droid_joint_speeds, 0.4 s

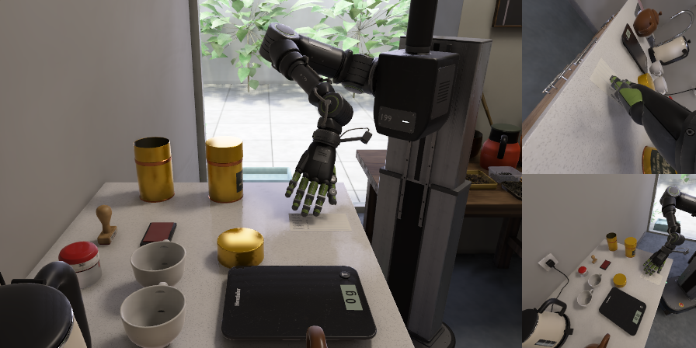R joints 119 41 55 127 -117 -57 61, 434 -17 12, 3 -25 -97, 86 49 -10, 25, tips 54 94 69, 28 131 87, 5 140 91, -19 130 90, -42 114 76. Torso joints 780. Camera 1154 532 453, -65 -65 -39, -71 70 0

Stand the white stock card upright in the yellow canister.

[-0.05, -0.03, -0.04, -0.02, -0.08, 0.03, 0.06, 0.69, 0.000, 0.000, 0.000, 0.000, 0.000, 0.000, 0.000, 0.000, 0.000, 0.000, 0.000, 0.000, 0.000, 0.000, 0.000, 0.000]
